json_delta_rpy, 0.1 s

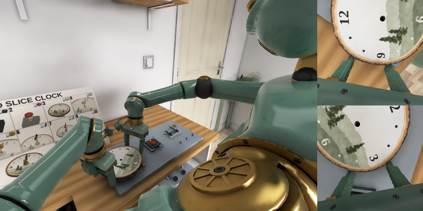R 539 83 44, -4 12 -99, 93 36 0, 66. L 474 245 46, 5 -12 -99, -93 -38 -1, 66. Base. Camera 85 354 483, 68 -61 -41, -66 -75 3

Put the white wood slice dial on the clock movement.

{"right": {"position": {"x": 0.0, "y": 0.0, "z": 1.0}, "grip": 0.59}, "left": {"position": {"x": 0.0, "y": 0.0, "z": 2.0}}}
